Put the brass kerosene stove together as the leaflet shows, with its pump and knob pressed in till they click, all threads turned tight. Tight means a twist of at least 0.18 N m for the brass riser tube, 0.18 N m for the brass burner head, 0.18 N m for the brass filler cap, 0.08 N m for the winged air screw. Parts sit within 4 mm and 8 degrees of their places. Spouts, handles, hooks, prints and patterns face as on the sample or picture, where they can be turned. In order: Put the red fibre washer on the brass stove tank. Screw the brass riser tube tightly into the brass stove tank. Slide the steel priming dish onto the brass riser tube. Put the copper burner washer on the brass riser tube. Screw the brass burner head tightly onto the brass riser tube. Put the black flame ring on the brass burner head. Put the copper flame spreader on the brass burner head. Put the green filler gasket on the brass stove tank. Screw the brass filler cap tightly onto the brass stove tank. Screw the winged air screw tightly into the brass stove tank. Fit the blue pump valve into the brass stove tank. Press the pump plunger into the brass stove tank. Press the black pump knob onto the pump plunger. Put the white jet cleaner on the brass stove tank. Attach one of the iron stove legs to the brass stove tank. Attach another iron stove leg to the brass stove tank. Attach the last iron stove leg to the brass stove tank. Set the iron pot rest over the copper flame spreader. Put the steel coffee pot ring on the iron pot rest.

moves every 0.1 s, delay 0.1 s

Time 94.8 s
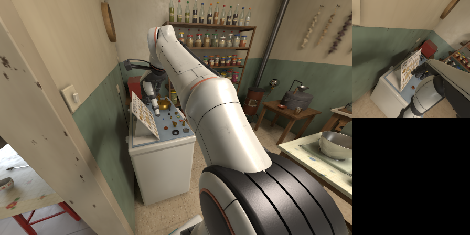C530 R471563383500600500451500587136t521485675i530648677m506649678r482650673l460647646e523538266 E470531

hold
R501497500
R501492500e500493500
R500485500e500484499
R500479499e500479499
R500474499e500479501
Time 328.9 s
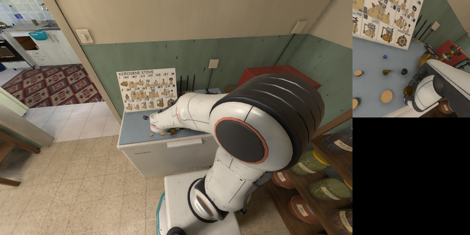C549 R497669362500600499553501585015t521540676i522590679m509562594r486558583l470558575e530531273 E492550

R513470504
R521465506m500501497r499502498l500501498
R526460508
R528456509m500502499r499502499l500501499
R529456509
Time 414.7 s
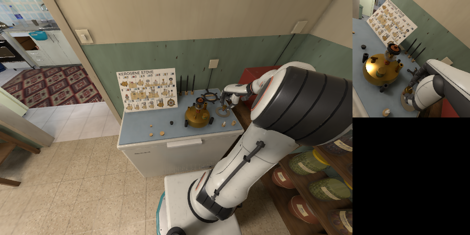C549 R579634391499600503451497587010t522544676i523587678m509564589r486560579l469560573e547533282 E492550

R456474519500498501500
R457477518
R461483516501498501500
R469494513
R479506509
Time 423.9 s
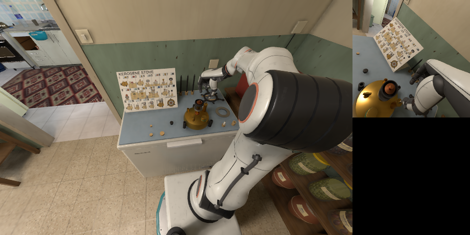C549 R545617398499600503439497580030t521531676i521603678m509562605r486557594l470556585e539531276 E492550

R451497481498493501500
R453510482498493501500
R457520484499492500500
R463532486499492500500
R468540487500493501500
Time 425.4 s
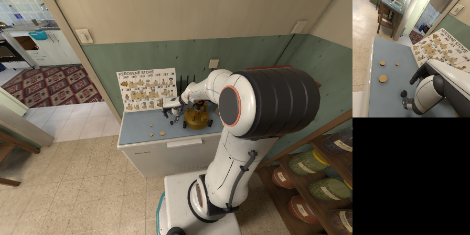C550 R494660380501600499416501554030t521531676i521603678m509562605r486557594l470556585e534533285 E492550

R501505499
hold
hold
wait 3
R501500500
hold
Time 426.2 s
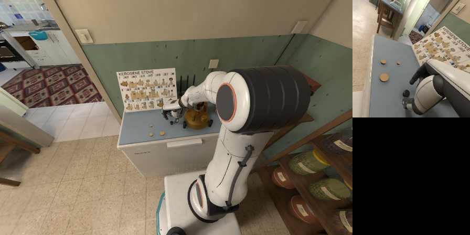C549 R494663380501600500416501555030t521531676i521603678m509562605r486557594l470556585e534533286 E492550

R501499499
R501499499
hold
hold
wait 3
R502503501t500503500i500497500
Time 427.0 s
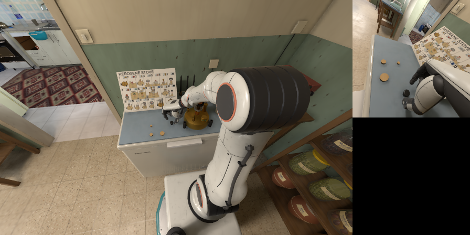C549 R494663380501600500416501555030t521531676i521603678m509562605r486557594l470556585e534533286 E492550

R503508503t500504500i500495500
R503512503500499500500t500504500
R501512501t500504500i500495500
R500509499501500500500t500503500i499495500
R500506499t500503500i499495500
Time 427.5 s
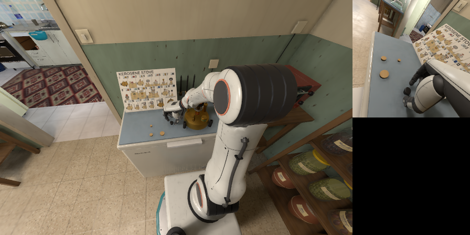C550 R495668381501600500416501554021t521537676i522596678m509562605r486557594l470556585e533535291 E492550

R501502499t500503500i500495500
Rt500504500i501494500
Rt500504500i501494500
Rt500504500i501494500
Rt500504500i500495500
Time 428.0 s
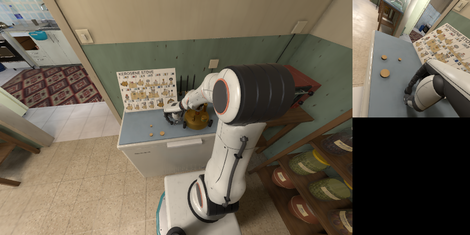C549 R495669381501600500416501554012t522542676i522588679m509562605r486557594l470556585e533535291 E492550

Rt500504500i500495500
Rt500501499i500497499
Rt500505499i501493498m500500498r500500498l500500498
Rt501510497i502489496m500499495r500500496l501500496
Rt501513497i502488496r500500496
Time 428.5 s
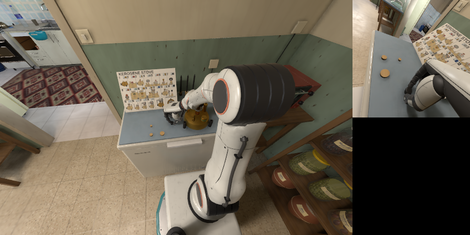C549 R495669381501600500416501554009t522543676i523585678m509562604r486557592l470556583e533535291 E492550

Rt501514496i502487496m500500495r500500496l501501496
Rt501513497m500500495r500500496l501501496
R501498500r500500496
R502490500m500500496r500501496l500501497
R505479501500501500500m500500496r500501496l500501497
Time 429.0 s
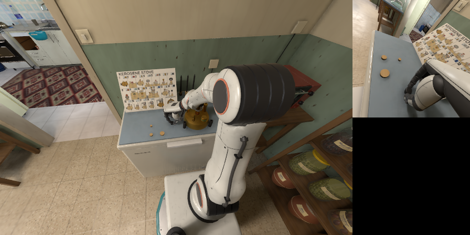C550 R495668381501600500416501554008t521544676i523584678m509562597r486557586l470557577e534534290 E492550

R513469504500504500500
R521462506499506500500m500500496r499501496l500501497
R526457508499508500500
R528454509500508500500m500501497r499502498l500501498
R529453510499508499500
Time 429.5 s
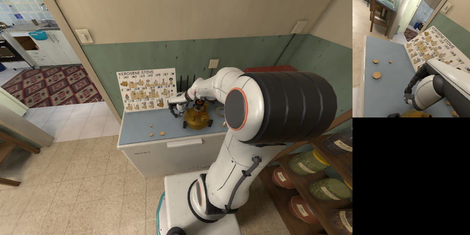C549 R506647385500600501423500563008t521544676i523584678m509562591r486558581l469559573e536532278 E492550

R530453510499508499500m500502498r500502499l500501499
R529454510499508499500
R529454510499508499500r500502499
R531454511499509499500
R534458512500509499500
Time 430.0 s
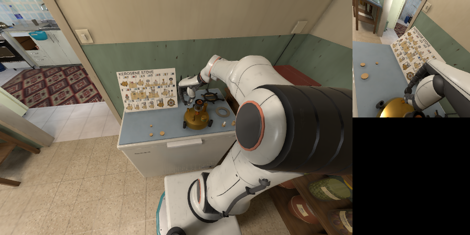C549 R522622391500600500433500575009t521544676i523584678m509564590r486561580l469560572e536531270 E492550

R539470514500508500500
R546481516499508500500
R550492518499508499500
R550499519500508499500
R542512515500508499500
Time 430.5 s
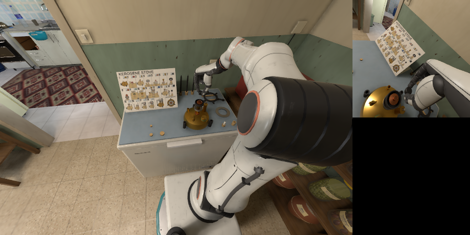C549 R546613399500600499446500584009t521544676i523584678m509564590r486561580l469560572e539532276 E492550

R531523511500507499500
R518528506500505499500
R509526503501503499500
R503520500
R501512499
